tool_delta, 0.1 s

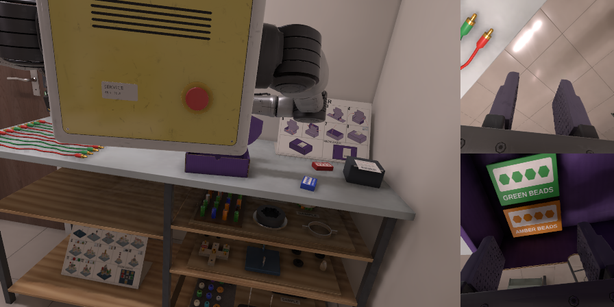R -50 332 924, 0 100 0, 100 0 1, 82. L -481 255 835, 16 98 8, 45 0 -89, 40. Base. Camera 415, 3 34 94, 99 -10 0

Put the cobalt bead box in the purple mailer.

R494533468500500498512 L500501500 B500500500
